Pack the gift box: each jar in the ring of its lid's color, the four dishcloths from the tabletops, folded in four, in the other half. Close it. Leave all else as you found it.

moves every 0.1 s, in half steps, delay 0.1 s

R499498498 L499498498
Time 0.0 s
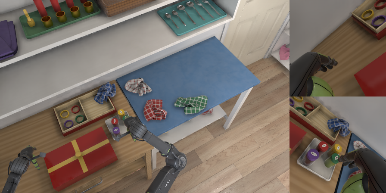C557 R467803390501600499457501590096t515488623i521606624m504606625r487607622l472604602e528807348 L335815357500600499544499410096t515512623i521394624m504394625r487393622l472396602e316806277

R499496498
R499490498e500492500 L500500498e499498498
R500482498e500486500 Le499494498
R500476498e500478500 Le497492493
R499472498e500474500 Le497490493
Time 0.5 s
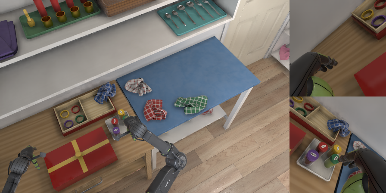C557 R467801390500600499457501590096t515488623i521606624m504606625r487607622l472604602e528805348 L335815357500600499544499410096t515512623i521394624m504394625r487393622l472396602e316805276

R499466498e500468500 Le496486491
R501464496e500464500 Le496486491
R501458496e500462500 Le496484491
R499456498e495464503 Le498486491
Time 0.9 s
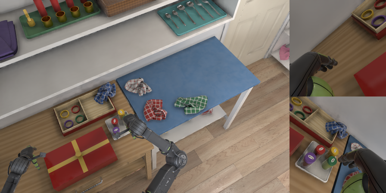C557 R467794390501600499457501590096t515488623i521606624m504606625r487607622l472604602e528798348 L335815357500600499544499410096t515512623i521394624m504394625r487393622l472396602e315802275

R499456498e498462501 Le498482489
R499458498e502458499 Le496478489
R501462496e502462499 Le498482489
R501464496e502466499 L501498496e498482489
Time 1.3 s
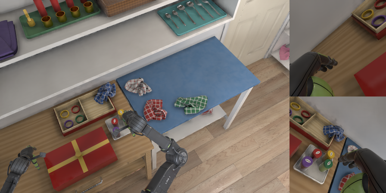C557 R467785390500600499457501590096t515488623i521606624m504606625r487607622l472604602e528790348 L335815357500600499544499410096t515512623i521394624m504394625r487393622l472396602e314798273

R499468498e500468498 Le498482491
R499474498e500476500 Le499488494
R499480498e495484503 L499498498
R500486498e500488500
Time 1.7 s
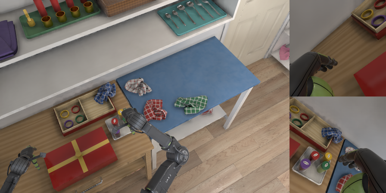C557 R467779390501600499457501590096t515488623i521606624m504606625r487607622l472604602e528783348 L335815357500600499544499410096t515512623i521394624m504394625r487393622l472396602e314794271

Re500496500
hold
hold
hold
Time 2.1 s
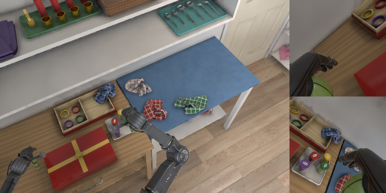C557 R468778390501600499457501590096t515488623i521606624m504606625r487607622l472604602e528782348 L335815357500600499544499410096t515512623i521394624m504394625r487393622l472396602e314794271

hold
L501496496
L502496492 B502500500
L505498489 B505500500
L505500487 B508500500
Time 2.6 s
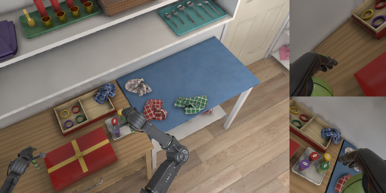C557 R467778391500600499457501590096t515488623i521606624m504606625r487607622l472604602e528782348 L335815356500600499544500410096t515512623i521394624m504394625r487393622l472396602e314794271

L506500485 B509500500
L506498483 B509500500
R499498496 L506496483 B508500500
L504496484 B506500500
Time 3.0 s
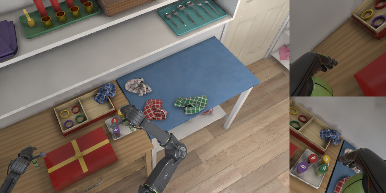C557 R465778395501600499457501590096t515488623i521606624m504606625r487607622l472604602e526782351 L335815357500600499544499410096t515512623i521394624m504394625r487393622l472396602e312794272

hold
hold
hold
hold
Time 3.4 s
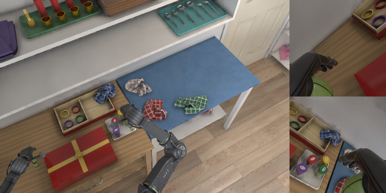C557 R465778395500600499457501590096t515488623i521606624m504606625r487607622l472604602e526782353 L335815357500600499544499410096t515512623i521394624m504394625r487393622l472396602e310794273

hold
hold
hold
hold
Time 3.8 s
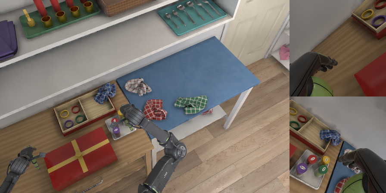C557 R465778395501600499457501590096t515488623i521606624m504606625r487607622l472604602e526782353 L335815357500600499544499410096t515512623i521394624m504394625r487393622l472396602e310794273

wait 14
Ri501500500r500489501l500498501
Ri502500500m501500500r500458494l502476507
Rm502500500r502436467l506446496
Ri502500500m502500500r503448447l507438468
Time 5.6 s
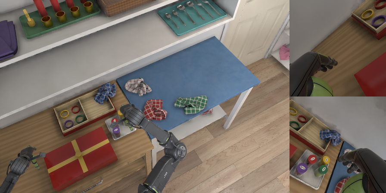C557 R465778395500600499457501590096t515488623i522605624m504606625r487579621l473591608e526782353 L335815357500600499544499410096t515512623i521394624m504394625r487393622l472396602e310794273

Rr502476454l504461454
Rr501496475l502487462
Rr500500493l500501484
Rl501500495
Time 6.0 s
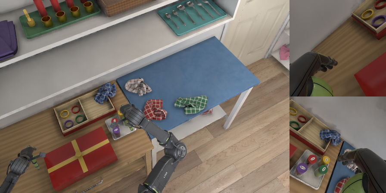C557 R465778395500600499457501590096t515488623i524605624m506606625r490540569l478539563e526782353 L335815357500600499544499410096t515512623i521394624m504394625r487393622l472396602e310794273

Rr500500498 B504500500
Rl500500498 B515500500
Rl500500499 B528500500
Rl500500499 B540499500
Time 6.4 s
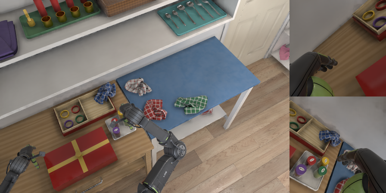C557 R464777397500600500457500590096t515488623i524605624m506606625r490540566l479539560e524782355 L334814359499600500544500410096t515512623i521394624m504394625r487393622l472396602e309794275

B547499500
B550499500
B545499500
B536499500
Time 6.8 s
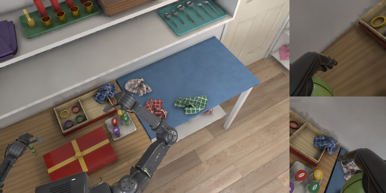C557 R455778418501600499457501590096t515488623i524605624m506606625r490540566l478539560e516782372 L325816379500600499544499410096t515512623i521394624m504394625r487393622l472396602e302794292

B524500500
B510500500
hold
hold
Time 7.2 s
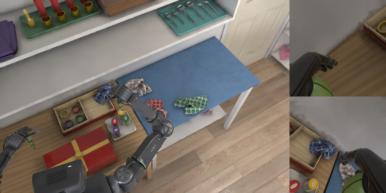C557 R451778425501600499457501590096t515488623i524605624m506606625r490540566l478539560e512782382 L321815387500600499544499410096t515512623i521394624m504394625r487393622l472396602e297794302

hold
hold
hold
hold
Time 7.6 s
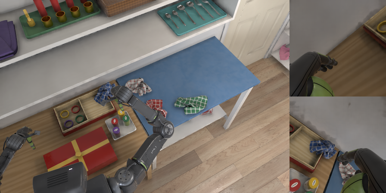C557 R452778424500600499457501590096t515488623i524605624m506606625r490540566l478539560e512782382 L321815386500600499544499410096t515512623i521394624m504394625r487393622l472396602e297794302

hold
hold
hold
R500506498500506500500t500505501i500493501m500494500
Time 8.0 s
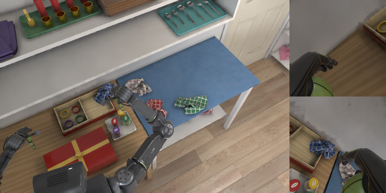C557 R452778424500600499457501590096t515488623i524605624m506606625r490540566l478539560e512782382 L321815386500600499544499410096t515512623i521394624m504394625r487393622l472396602e297794302

R502516499500514500500t500512501i500485501m500488500e512496491
R505526497500524500500t500512501i500486501m500488500e522494485
R507534496502530500500t500513500i500489500m500488500
R507540497502534500500t500505500i500496500m500495500
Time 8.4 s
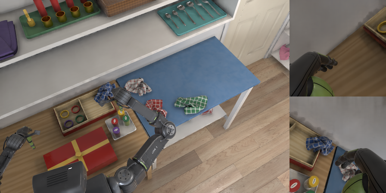C557 R452782424500600499469501595079t515499624i524591626m506595625r490540566l478539560e515781380 L321815386500600499544499410096t515512623i521394624m504394625r487393622l472396602e297794302

R507540497500534500500t500506500i500496500m500495500
R507542497500534500500t500503500i500501500m500499500
R509542498500534500500t500510500i500497500m500496500r500501499l501500499
R509542498500536500500t500502500i500499500r500501500l501500500
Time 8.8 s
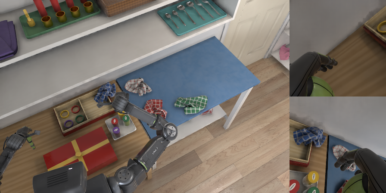C557 R454792424500600500494500600068t515506624i524588626m506589625r490540566l478539560e517783378 L321815386500600499544499410096t515512623i521394624m504394625r487393622l472396602e297794302

R507542497500536500500t500509500i500495500m500495500r500500499l500500499e500506500
R505540497500534500500t500497500i500500499m500499500r500500501l500500501e498500501
R507538497500534500500i500501500e495500503
R507538497500534500500e490500506
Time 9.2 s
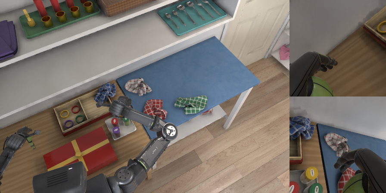C557 R456801424500600500521500598059t515511624i524584625m506586625r490540566l479539559e517784378 L321815386500600499544499410096t515512623i521394624m504394625r487393622l472396602e297794302

R505540497500534500500e492502506
R504548499500524500500e500508500
R505558497500512500500
R503558497
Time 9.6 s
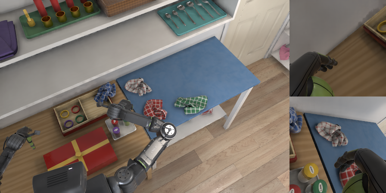C557 R457811425500600500540500592064t515508624i524587626m506586625r490540566l479539560e516785379 L321815386500600499544499410096t515512623i521394624m504394625r487393622l472396602e297794302

R500550498
R499536498
R499524498
R500510498
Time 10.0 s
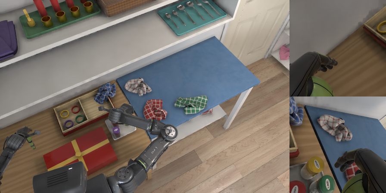C557 R457822424500600500541500591064t515508624i524587626m506586625r490540566l479539560e518788377 L321815386500600499544499410096t515512623i521394624m504394625r487393622l472396602e297794302

R500502498
hold
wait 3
R499494496
hold
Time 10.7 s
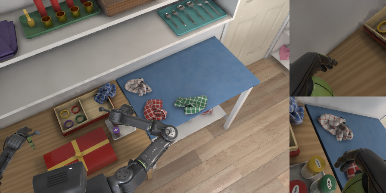C557 R457823424500600500541500591064t515508624i524587626m506586625r490540566l479539560e518789376 L321815386500600499544499410096t515512623i521394624m504394625r487393622l472396602e297794302

hold
hold
R500512500
R500526500
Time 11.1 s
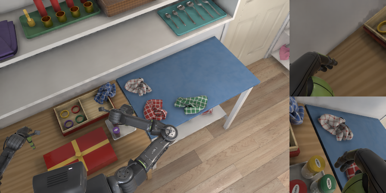C557 R457822424500600500541500591064t515508624i524587626m506586625r490540566l479539560e518789376 L321815386500600499544499410096t515512623i521394624m504394625r487393622l472396602e297794302

R500534498
R500536498
R500530498
R500520500
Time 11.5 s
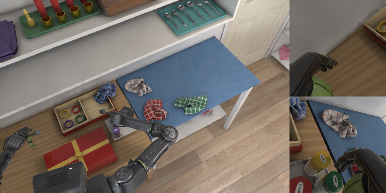C557 R457830424500600500541500591064t515508624i524587626m506586625r490540566l479539560e519790376 L321815386500600499544499410096t515512623i521394624m504394625r487393622l472396602e297794302

R500510498
R500502498
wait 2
Rt500505500i500496500m500495500
hold
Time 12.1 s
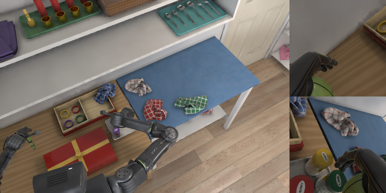C557 R457833425500600500541500591064t515508624i524587626m506586625r490540566l479539560e519791375 L321815386500600499544499410096t515512623i521394624m504394625r487393622l472396602e297794302

Rt500505500i500496500m500495500
Rt500504500i500495500m500495500
Rt500504500i500495500m500495500
Rt500504500i500495500m500495500
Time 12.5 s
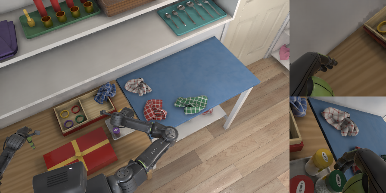C557 R457833425500600500541500591052t515513624i524581626m506580625r490540566l479539560e519791375 L321815386500600499544499410096t515512623i521394624m504394625r487393622l472396602e297794302

Rt500504500i500495500m500495500
Rt500504500i500494500m500495500
Rt500504500i500494500m500495500
Rt500504500i500494500m500495500
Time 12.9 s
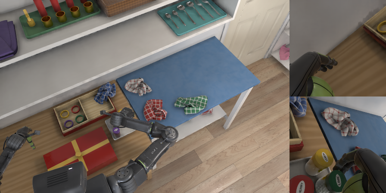C557 R457833425500600500541500591041t515518624i524574626m506574625r490540566l479539560e519791375 L321815386500600499544499410096t515512623i521394624m504394625r487393622l472396602e297794302

Rt499500500i500499500m500499500
Rt500509499i499496499m500496499r500500499l500500499
Rt501518496i499492498m500493497r500500497l500500497
Rt502524494i499489497m500490496l501500497
Ri499489497m500490496r500500497
Rt502523494i498487497m500488496r500500497l501501497
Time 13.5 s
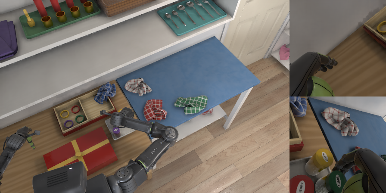C557 R457833425500600500541500591037t515520624i524572625m506571625r490540565l479539558e519791375 L321815386500600499544499410096t515512623i521394624m504394625r487393622l472396602e297794302

hold
Rr500500497
Rr500500497l500500498
hold
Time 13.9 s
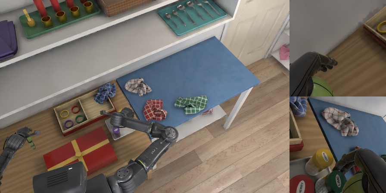C557 R457833425500600500541500591036t515521624i524571625m506571625r490540561l479540555e519791375 L321815386500600499544499410096t515512623i521394624m504394625r487393622l472396602e297794302

Rm500489497r500501497l500500498
R500488498
R500472498l500501498
R499448498
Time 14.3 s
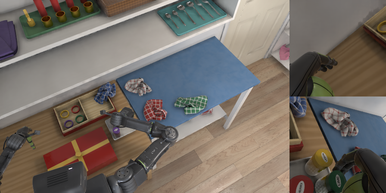C557 R457831425500600500541500591036t515521624i524572625m506571625r490541558l479540553e519791375 L321815386500600499544499410096t515512623i521394624m504394625r487393622l472396602e297794302

R499426496r499501499
R499412498
R496408499
R475424500500494498500i499487497r500501499l500501499e469470528
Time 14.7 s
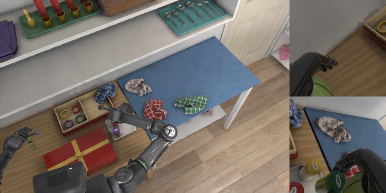C557 R457816425500600500541500591036t515521624i524572625m506571625r490542557l478541551e518788377 L321815386500600499544499410096t515512623i521394624m504394625r487393622l472396602e297794302

R442454503500486498500e461466534
R419478506500480500500e450472538
R410490506500478500500e444476538
R410496506500476500500e439486535
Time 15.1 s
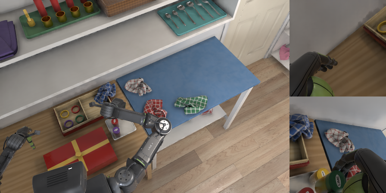C557 R444807426500600500531500595036t515521624i524571625m506571625r490543556l478542551e509781384 L321815386500600499544499410096t515512623i521394624m504394625r487393622l472396602e297794302

R410496506502476500500e437492533
R408494507501476502500e434498530
R410496508502478500500e432500527
R412496506500478500500
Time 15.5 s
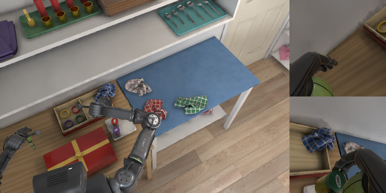C557 R425807428500600500514500599036t515521624i524571625m506571625r490543556l478542551e496779391 L321815386500600499544499410096t515512623i521394624m504394625r487393622l472396602e297794302

R410498506500478500500
R410496506501478502500
R410496508501476502500
R412496508502476500500
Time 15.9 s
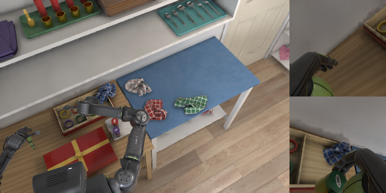C557 R407807430500600500499500600036t515521624i524571625m506571625r490543556l478542551e481779395 L321815386500600499544499410096t515512623i521394624m504394625r487393622l472396602e297794302

R410498506502478500500
R410502506500476502500
R416510507500474502500
R433528505502480500500
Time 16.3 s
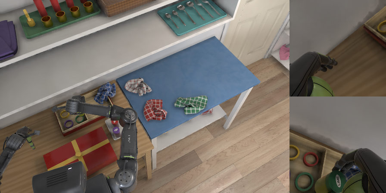C557 R388808432501600500482500598036t515521624i524571625m506571625r490543556l478542551e466778397 L321815386500600499544499410096t515512623i521394624m504394625r487393622l472396602e297794302

R458552503
R481562502
R496556499500500502500
R502540499
